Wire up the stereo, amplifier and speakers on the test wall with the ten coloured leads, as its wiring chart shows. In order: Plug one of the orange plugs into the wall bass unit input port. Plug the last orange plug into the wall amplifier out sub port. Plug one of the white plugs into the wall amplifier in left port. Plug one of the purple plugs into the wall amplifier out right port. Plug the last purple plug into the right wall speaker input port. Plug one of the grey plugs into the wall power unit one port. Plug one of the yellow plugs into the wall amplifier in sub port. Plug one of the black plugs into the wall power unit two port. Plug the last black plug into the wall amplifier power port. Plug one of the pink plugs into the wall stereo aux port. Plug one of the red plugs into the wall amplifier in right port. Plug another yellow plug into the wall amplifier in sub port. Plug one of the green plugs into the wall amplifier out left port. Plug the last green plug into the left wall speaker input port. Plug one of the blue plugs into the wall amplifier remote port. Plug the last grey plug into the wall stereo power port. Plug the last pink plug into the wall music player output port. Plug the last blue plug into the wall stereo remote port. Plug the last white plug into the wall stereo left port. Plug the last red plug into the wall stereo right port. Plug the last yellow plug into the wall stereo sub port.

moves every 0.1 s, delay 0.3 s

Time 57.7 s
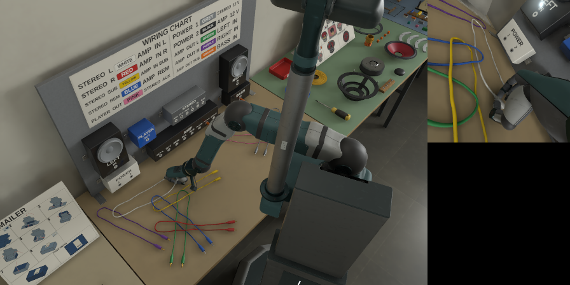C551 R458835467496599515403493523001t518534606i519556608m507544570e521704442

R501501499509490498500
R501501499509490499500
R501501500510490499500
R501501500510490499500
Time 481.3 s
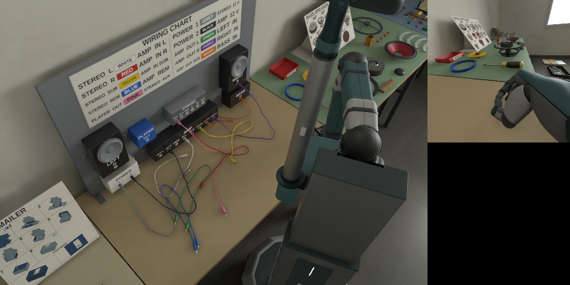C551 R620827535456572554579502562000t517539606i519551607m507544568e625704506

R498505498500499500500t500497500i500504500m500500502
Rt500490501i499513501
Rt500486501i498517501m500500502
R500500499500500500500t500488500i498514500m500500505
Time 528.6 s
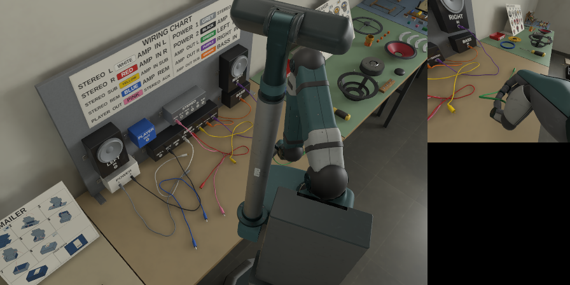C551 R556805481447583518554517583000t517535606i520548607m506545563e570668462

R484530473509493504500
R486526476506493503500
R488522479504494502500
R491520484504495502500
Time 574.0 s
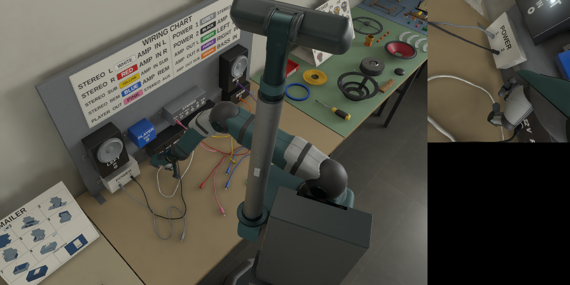C551 R444824478507596526403500524010t517529606i518565607m506543574e510698435

hold
hold
R494504502
R488510504
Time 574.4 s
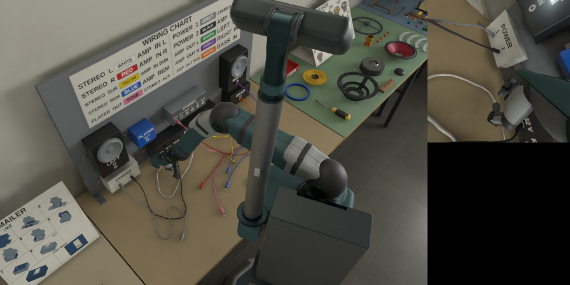C551 R444825479507596526403500524010t517529606i518565607m506543574e510699436

R485513505
R486513505
R491514503
R495514501500500501500
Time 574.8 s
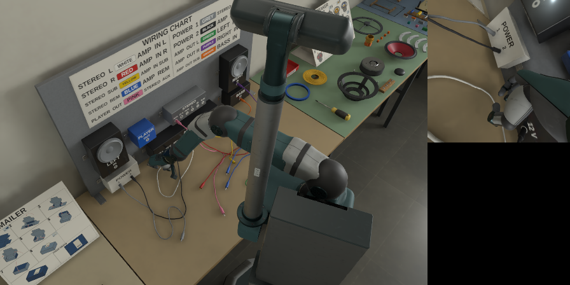C551 R441827480507597525403501524010t517529606i518565607m506543574e509702436

R498511500
R500507500
R501504500
hold
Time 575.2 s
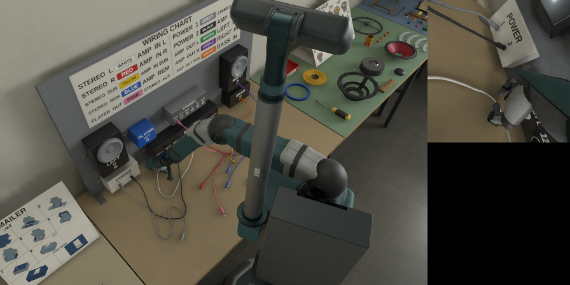C551 R437833481506597525403500524010t517529606i518565607m506543574e508712435

hold
Rt500505500i500496501
hold
Ri500496501
Ri500495500
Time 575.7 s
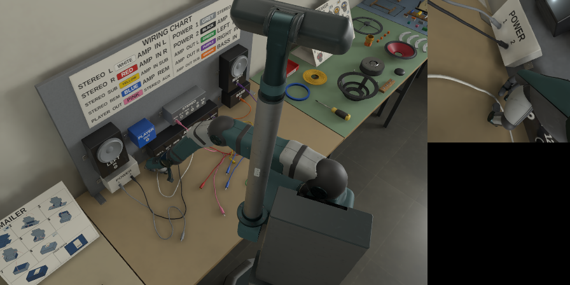C551 R437835481506597525403500524010t517529606i518565607m506543574e508714435

Rt500501500
Rt500501500i500495500
Rt500502500i500496501
Rt500503500i500496501
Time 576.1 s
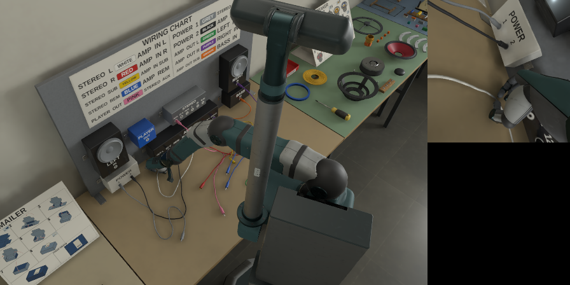C551 R437835481506597525403500524002t517534606i518559607m506543574e508713435

Rt500503500i500496500
Rt500503500i500496500
Rt500503500
Rt500504500i500496500
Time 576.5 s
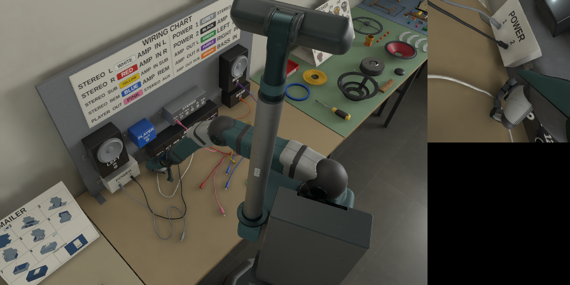C551 R437834481506597525403500524000t517536606i519554608m507543574e508713435

R501501499t500504500
R500496498t501505500i501496499
R500490496t501502498i501498498m500500499
R501481493499500501500t501505496i501495496m500500497
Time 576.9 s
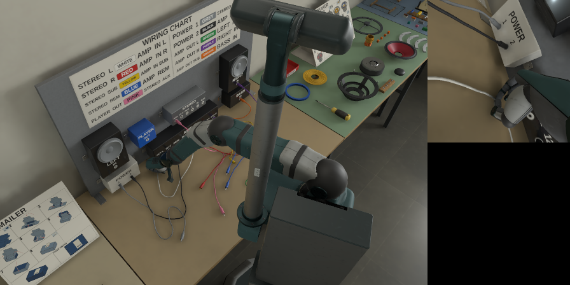C551 R437834481506597525403500524000t517539607i519552608m507543574e508713435

R504475489498502502500i501495497
R508470486497504503500t501505498m500500497
R510466485496505504500t501505497m500500497
R510464484496505504500t500506497i500495497m500500497
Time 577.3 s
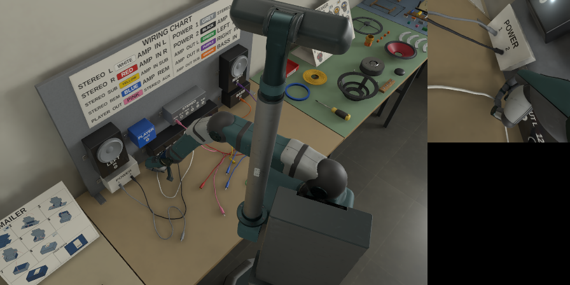C551 R437829479505597524403499524000t517539607i519552608m507544573e508708435

R511463483496505504500t500507496i500494496m500500497
R511464483496505504500m500500497
R511464483495505504500t501508496i501493496m500500497
R511464483495505504500t501508495m500500497
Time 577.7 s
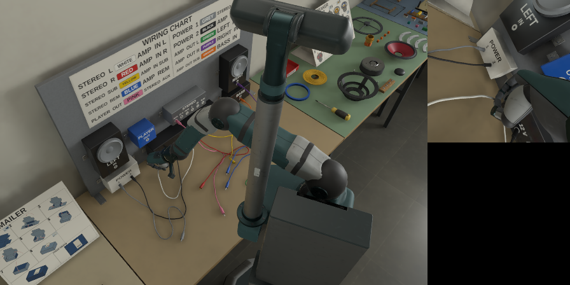C551 R441814472500598519405494531000t517539607i519551608m507544569e510691432

R511464483495505504500i502493495m500500497
R512467481494507505500
R513472480493508506500m500501498
R515482480492510507500
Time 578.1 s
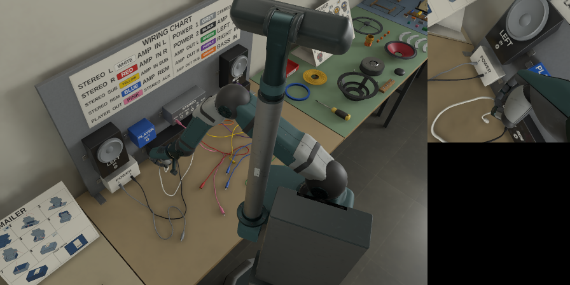C551 R446798464495599513409490539000t517539607i519551608m507544565e514674428

R515493482491511508500
R515499482490512509500
R515501482490512509500t499508496i497494496
R516502482490511509500t498506497i496496497
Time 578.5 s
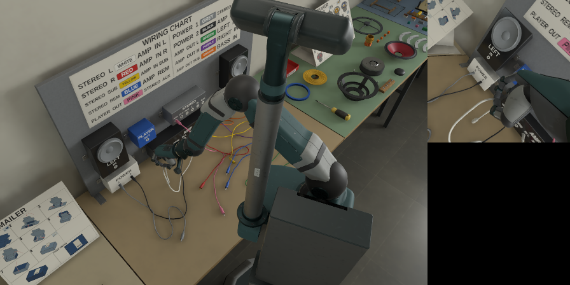C551 R452788455485599503416486552000t519539607i524551608m507545563e520662423

R516502482490511509500t499505498i497497498m500500501
R515502482490510509500m500500502
R515502482489510509500
R516502482489510509500i500496497m500500502
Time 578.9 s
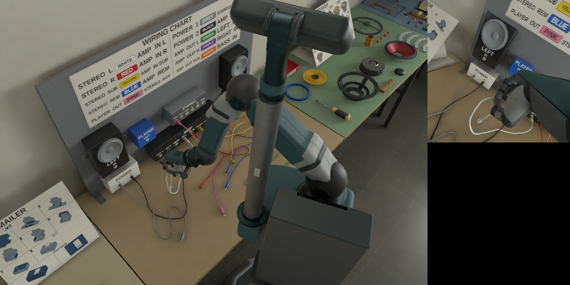C551 R458788447471595492429484568000t517539607i520551608m507545563e521660421

R516502482489510509500
R516503482489510510500
R516505484489510509500
R517513493489510508500
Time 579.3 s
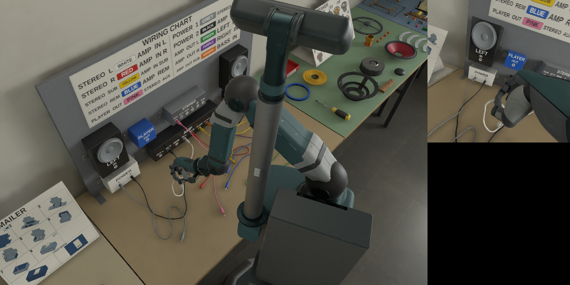C551 R464788439456588483443487581000t517539607i519552608m507545565e520660420

R518521503491511508500
R517527513493512507500
R516530520494512505500
R517529524496511504500
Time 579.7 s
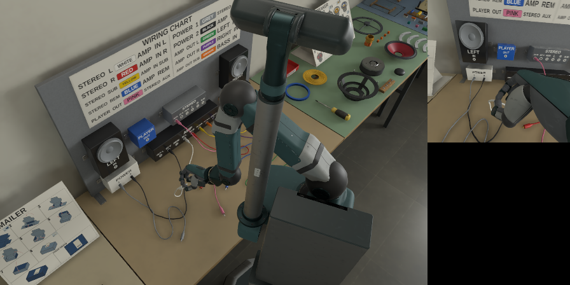C551 R471792434442578477457495590000t517539607i519551608m507545566e517665421

R518527527498511503500
R519524530499510501500
R520521531500510500500
R521520532500509500500
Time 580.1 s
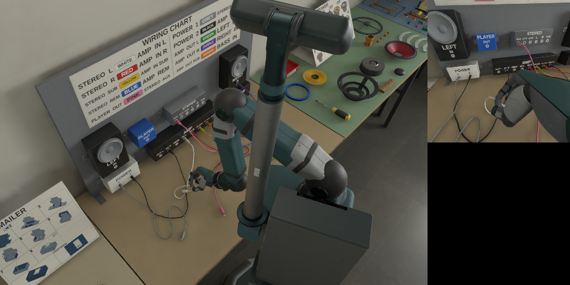C551 R478804443432571482474499597000t517540607i519551607m507545566e513680430

R520520532500509500500
R518521531500509500500
R516523529500508500500
R513525526500506500500i501496498
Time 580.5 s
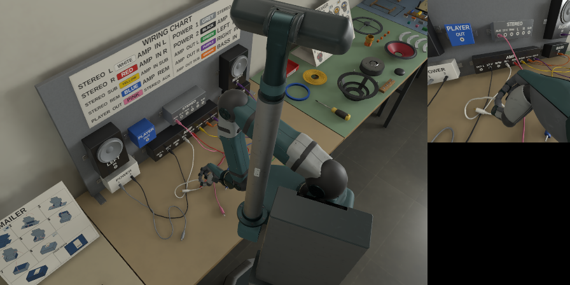C551 R486814456430571492488500599000t517540607i519551607m507545566e516691441

R509525522501505499500t501504497m500500499
R507523517501504499500t501505497i501495497m500500498
R506519514500503500500t501506497
R505514511500503500500t501506497i501494497
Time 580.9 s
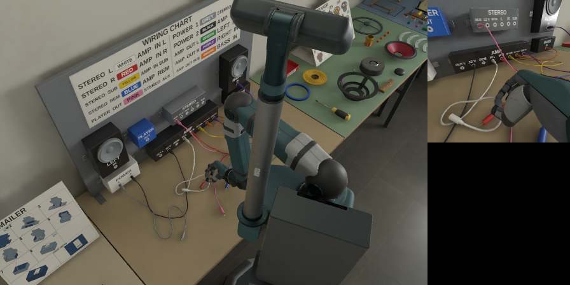C551 R491824468429570499499500600000t518540607i519550607m507545566e521701450

R504510508t501506496
R502505504t500501498i500500498m500500502
Rt500493500i499510500m500500506
Rt500487501i498517500
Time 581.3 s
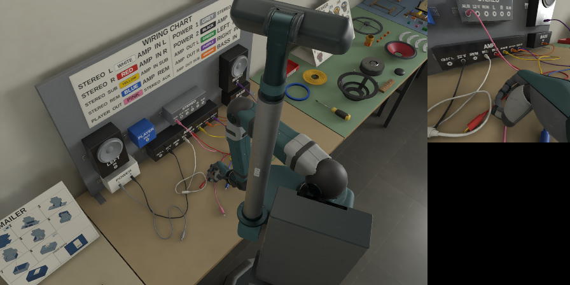C551 R493832474429571502503500600000t518540606i520550608m507545564e523710453

Rt500487501i498516501m499500506
Rt500491501m499500505
Rt500496499m500499504
Rt500498500
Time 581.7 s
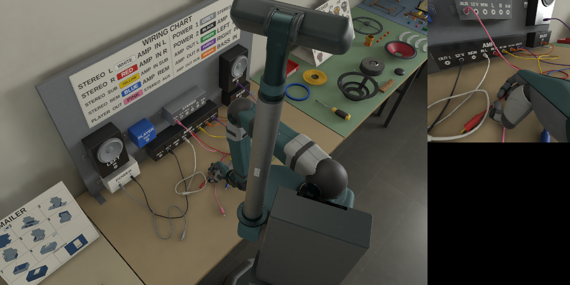C551 R494833474429571502503500600007t517532607i519562607m507544569e524711453

hold
R500498500
R500495500
R500490500
R501484500
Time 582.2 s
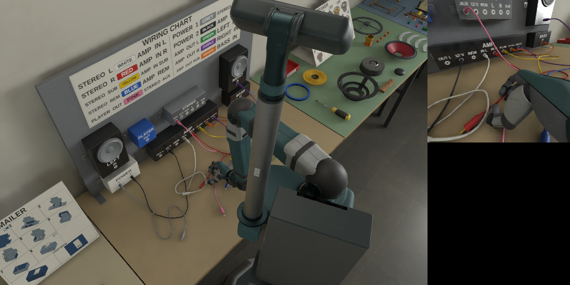C551 R494833474429571502503500600016t517525607i518569608m506543574e524711454

R500475500
R500471500
R500481500
R500494499
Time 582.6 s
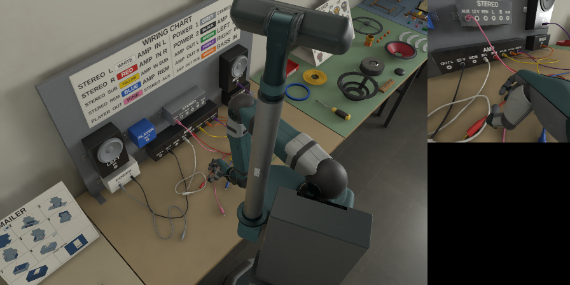C551 R494827474430571502503500600016t517525607i517569608m506543574e524706453

hold
hold
R509498504503499496500t500502500i500499500
R518497509507498492500t500503499i500498499
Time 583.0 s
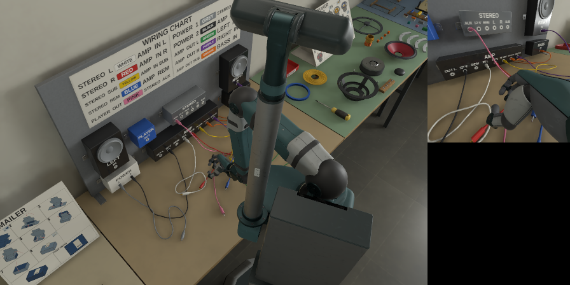C551 R494821474429571502503500600016t517525607i517569608m506543574e525698453

R525495513509497489500t500503500i500497500
R530495515510496486500t500502499i500498499
R536494517512495483500t500504499i500496499m500500497
R540493520513494481500t500499500i500499500m500500501
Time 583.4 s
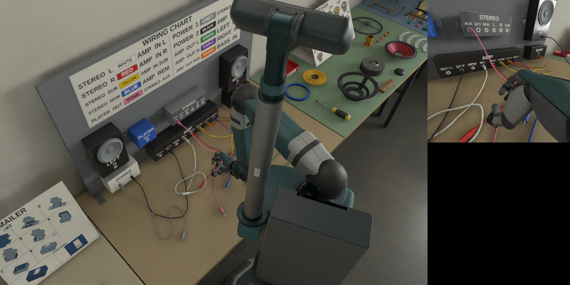C551 R499820477435576506501493600013t517527606i517567607m506543574e527697454

R543493521513494479500t500501500i500497500m500500499
R545493523513494477500t500499500i500500501m500500502
R546494523512493476500t500500501i500501501
R546493523511493476500
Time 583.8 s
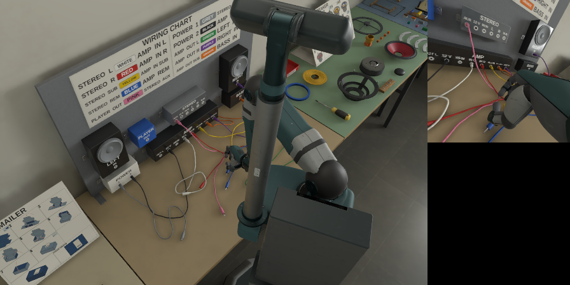C551 R516818485457589517488476596010t517529606i518565607m507543573e537692460

R546494522510493475500
R547494523509493475500
R547495523508493475500
R546495523507493474500
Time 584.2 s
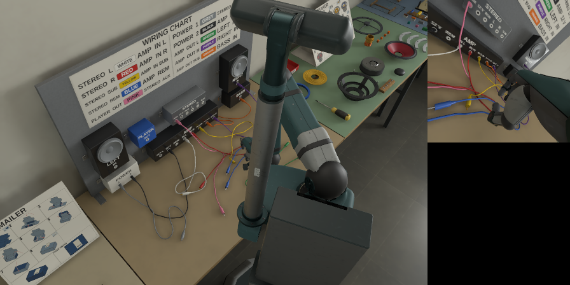C551 R537815495488595530468468589010t517529607i518565608m507543574e550687465

R546495523505492474500
R545495522504493475500
R543495521504493476500
R540496519503493478500
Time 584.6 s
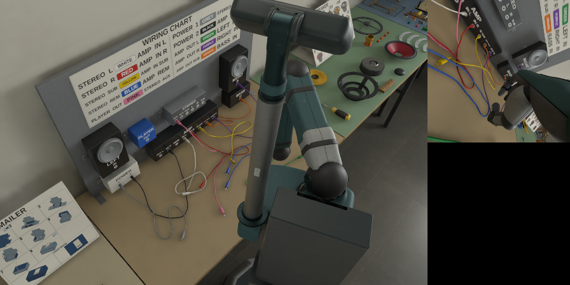C551 R557812506520589541447474581010t517529607i518565608m507543574e563684468

R536501517502494481500
R533507515501496484500
R526515512500499490500
R517522508500501496500
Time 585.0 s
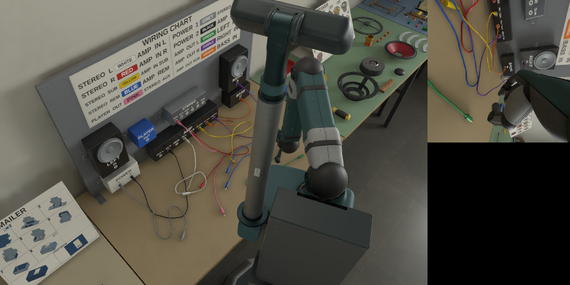C551 R576810515544576549433492573010t517529607i518565608m507543574e574682469

R511522505
R508518503500502500500
R506513502
R503508501
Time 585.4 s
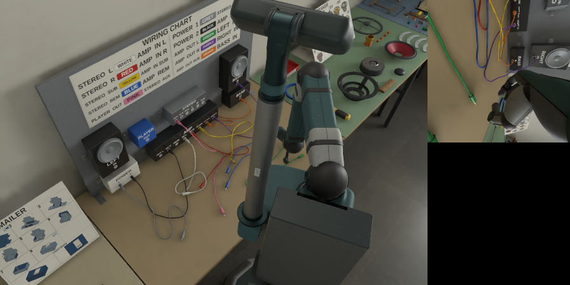C551 R586818519552569550431500572010t517529607i518565608m507543574e580689471

R501504501
R501502500
R501501500500500500500
hold
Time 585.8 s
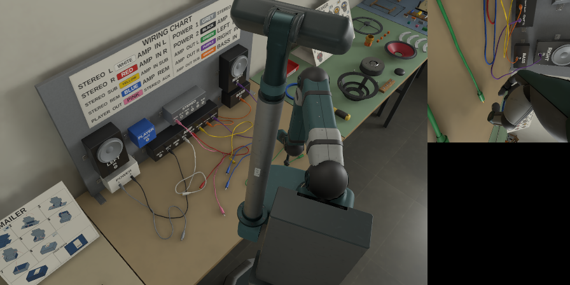C551 R588823520553570549432500574010t517529607i518565608m507543574e582695473

hold
hold
R500509500
R500517500
R499520500
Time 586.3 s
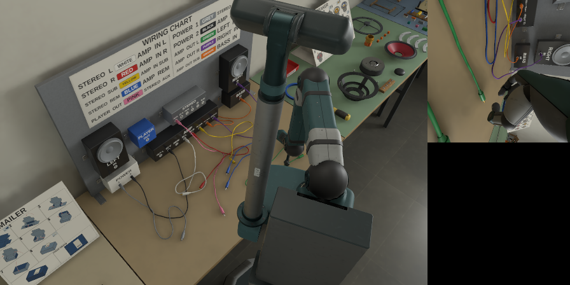C551 R588823520553569549432500574010t517529607i518565608m507543574e582695473

R499518500
R500513500
R500509500
R500505499
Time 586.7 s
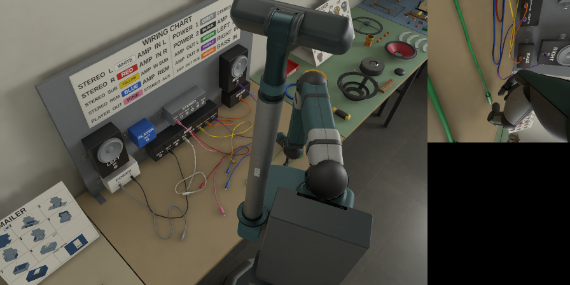C551 R588829520553570548432500574010t517529607i518565608m507543574e582701474

hold
hold
Rt501505500i501495500
hold
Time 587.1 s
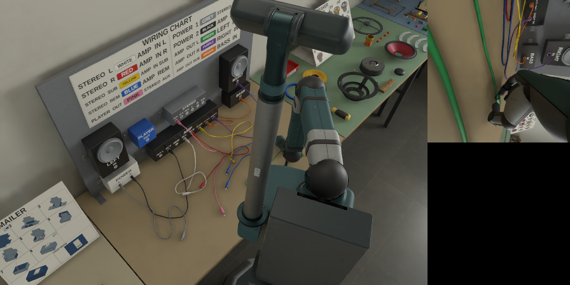C551 R588833520553569549432500574010t517529607i518565608m507543574e582706474

Ri500495500
R500501500i500495500
Ri500495500
Rt500497500i501495500
Rt500499499i500498499
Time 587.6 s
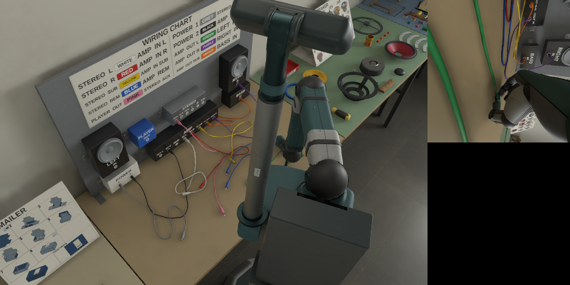C551 R588833520553569549432500574004t518533607i518561608m507543574e582706474

Rt501505497i501495497m500500498
Rt501510495i501492495m500500497
Rt501510495i502491495m500500497
R500499500t501511495i502490494m500500497
